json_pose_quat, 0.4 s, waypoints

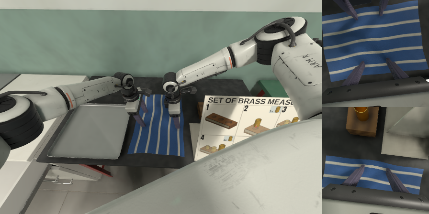R 421 -242 16, -10 -19 -98, -90 44 0, 82. L 500 -77 16, -9 -18 -98, -90 44 0, 82. Base. Camera 140 -29 558, 57 -23 -79, -38 -93 0
{"right": {"position": [0.421, -0.242, 0.016], "rotation": [0.091, 0.527, -0.843, 0.054], "gripper": 0.082}, "left": {"position": [0.500, -0.077, 0.016], "rotation": [0.088, 0.528, -0.843, 0.054], "gripper": 0.082}, "base": [0.000, 0.000, 0.000]}

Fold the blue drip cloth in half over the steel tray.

{"right": {"position": [0.421, -0.242, 0.014], "rotation": [0.090, 0.528, -0.843, 0.054]}, "left": {"position": [0.500, -0.078, 0.010], "rotation": [0.087, 0.528, -0.843, 0.054]}}
